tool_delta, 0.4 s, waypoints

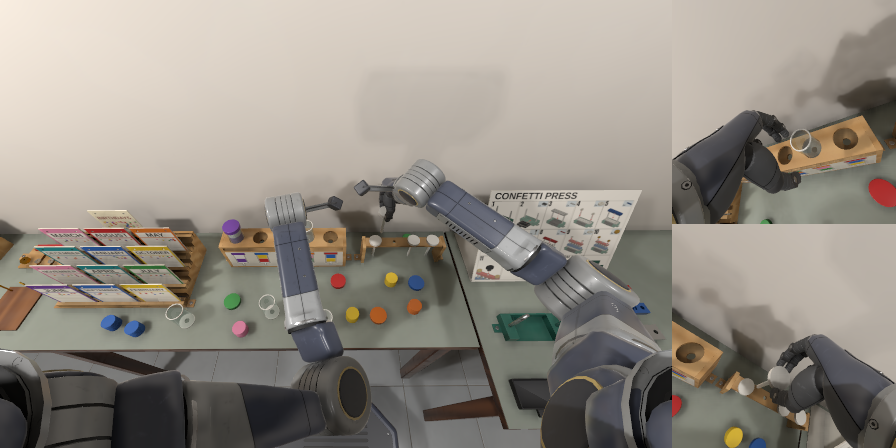R 136 540 466, 0 100 0, -1 0 100, 31, tips 15 22 124, 24 69 126, 6 68 126, -10 41 57, -22 41 51. L -105 574 434, 1 100 3, 26 2 -96, 57, tips 15 -11 125, 24 -82 126, 6 -83 125, -10 -41 63, -21 -39 57. Base. Head 0 52. Camera 1587, 0 79 61, 100 0 0

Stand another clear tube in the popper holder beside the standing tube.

R595500469500500500486t501515497i499493499m500493498r499501499l500500500 L432570523498500514501t500500500i500500500m501500500r500500503l500500502 E500500
